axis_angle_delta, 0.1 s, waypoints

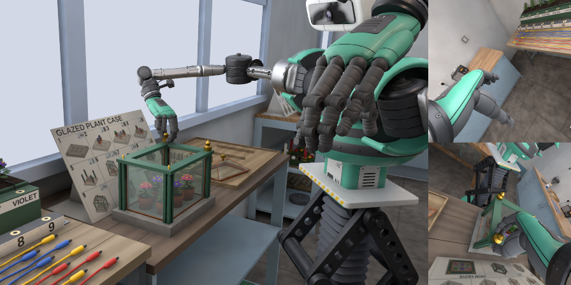R 437 -398 210, 0 0 -100, -57 82 0, 24, tips 15 27 124, 24 67 125, 7 66 125, -10 40 66, -21 39 60. L 300 485 450, 0 1 -100, -91 -42 0, 96, tips 15 12 123, 21 -106 124, 4 -106 125, -13 -107 122, -28 -104 102. Base. Camera 528 887 550, -19 -95 -26, -98 18 5

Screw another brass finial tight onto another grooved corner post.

right position: 0.0 0.0 0.0; rotation: 0.00 0.01 -1.00 6.9; gripper: 1.7; thumb: 0.0 0.4 0.0; index: 0.0 -0.4 0.0; middle: 0.0 -0.4 0.0; ring: 0.0 0.0 -0.1; little: 0.0 0.0 0.0
left position: 0.0 0.0 0.0; rotation: -0.69 -0.71 -0.15 0.1
base: 0.0 0.1 0.0
